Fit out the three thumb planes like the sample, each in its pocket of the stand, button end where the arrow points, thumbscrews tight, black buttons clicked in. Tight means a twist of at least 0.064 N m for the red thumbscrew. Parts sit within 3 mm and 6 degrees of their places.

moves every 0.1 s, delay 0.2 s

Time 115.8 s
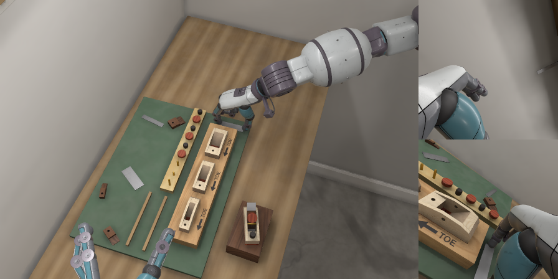C555 R519775462499600501404499529042t521515653i521601655m509554593e653694482 L464677323504483598600500496119t522514652i530370654m506370654e562762220

hold
Rt500504500i500495500
Rt500504500i500501500
Rt500504500i500501500
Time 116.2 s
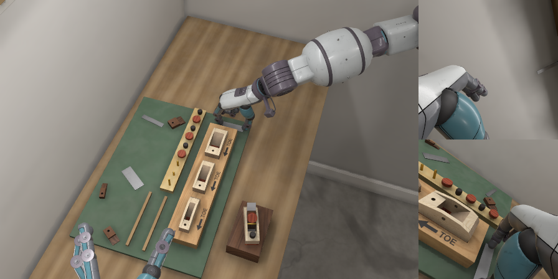C555 R519775462499600501404499529037t521519653i521598655m509554593e654694482 L464677323504483598600500496119t522514652i530370654m506370654e562762220

Rt500504500
R503501499t500504500
R507502498t500504500
R509502497t500504500
R509502497t500503500i501500500
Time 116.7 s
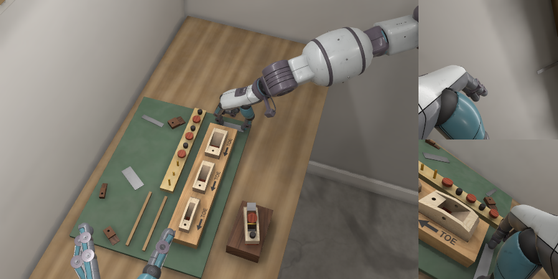C555 R520775462499600501404499529033t521524653i521600655m509554593e655693482 L464677323504483598600500496119t522514652i530370654m506370654e562762220

R506502498t500503500
Rt500503500i501500500
hold
Rt500503500
